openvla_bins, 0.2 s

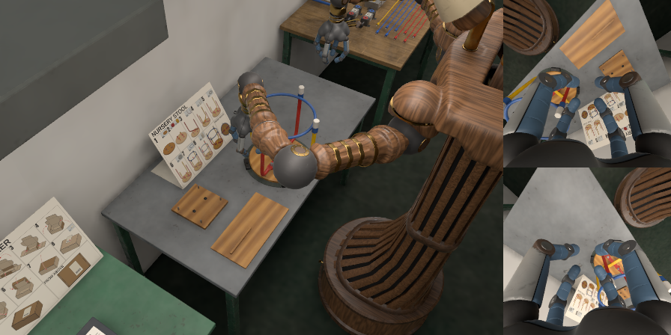R 346 -493 1993, -1 66 75, -49 65 -58, 48, tips 0 -33 179, 34 0 178, 0 34 178, -33 0 179. L -6 -76 1620, -1 65 76, -46 67 -58, 48, tips 0 34 179, 33 0 179, 0 -34 179, -34 0 179. Base. Camera 1579, 1 -66 -75

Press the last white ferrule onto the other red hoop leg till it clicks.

153 105 141 128 128 128 62 128 128 128 128 128 128 128 128 128 128 128 128 122 140 113 128 128 128 63 128 128 128 128 128 128 128 128 128 128 128 128 128 128 128
